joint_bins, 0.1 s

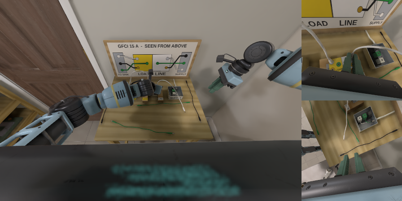R joints 100 65 -87 99 104 -77 -45, 472 -324 184, 6 33 -94, 98 -21 -1, 18. L joints 74 12 -80 83 23 -55 56, 597 -51 81, 69 -33 -64, -43 -90 0, 7. Torso joints 499. Base. Head -1 52. Camera 113 -2 557, 61 -1 -79, -2 -100 0

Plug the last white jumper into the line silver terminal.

128 128 128 127 128 128 128 41 128 127 127 125 128 129 127 0 128 128 128 128 128 128
